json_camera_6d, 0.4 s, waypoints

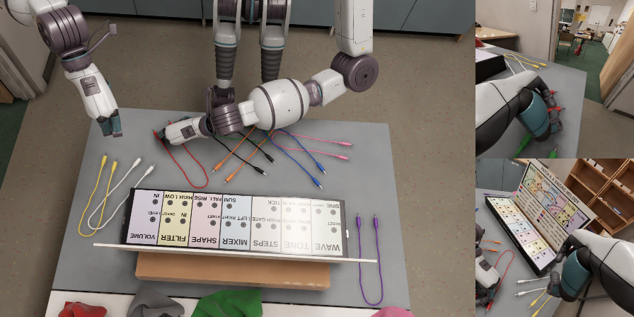R -313 -90 1030, -3 43 90, 38 84 -39, 12, tips 24 35 133, 26 81 135, 8 54 93. L -220 -101 1366, -38 -12 92, 82 -50 27, 0, tips 27 -42 132, 28 -68 135, 9 -54 81. Base. Camera 1194, 3 -43 -90
{"right": {"position": [-0.313, -0.090, 1.030], "rotation": [0.926, -0.329, 0.185, 0.377, 0.841, -0.387], "gripper": 0.012, "thumb": [0.024, 0.035, 0.133], "index": [0.026, 0.081, 0.135], "middle": [0.008, 0.054, 0.093]}, "left": {"position": [-0.220, -0.101, 1.366], "rotation": [-0.422, -0.860, -0.287, 0.824, -0.496, 0.274], "gripper": 0.000, "thumb": [0.027, -0.042, 0.132], "index": [0.028, -0.068, 0.135], "middle": [0.009, -0.054, 0.081]}, "base": [0.000, 0.000, 0.000]}

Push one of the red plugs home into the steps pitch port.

{"right": {"position": [-0.313, -0.089, 1.030], "rotation": [0.926, -0.330, 0.184, 0.377, 0.842, -0.387], "gripper": 0.012, "thumb": [0.024, 0.035, 0.134], "index": [0.026, 0.081, 0.135], "middle": [0.008, 0.054, 0.093]}, "left": {"position": [-0.220, -0.100, 1.367], "rotation": [-0.421, -0.861, -0.287, 0.824, -0.495, 0.276], "gripper": 0.000, "thumb": [0.025, -0.048, 0.130], "index": [0.029, -0.063, 0.132], "middle": [0.009, -0.055, 0.079]}, "base": [0.000, 0.000, 0.000]}
